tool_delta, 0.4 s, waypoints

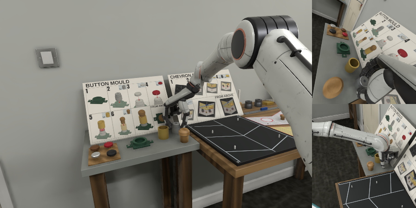R 80 338 827, 0 100 -1, -92 1 40, 35, tips 21 35 176, 34 92 178, 9 91 178, -14 57 88, -30 57 79. Camera 373, -1 26 97, 100 6 0

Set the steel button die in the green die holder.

R517513435500500502484t503532491i497482495m500487495r500502494l500502495
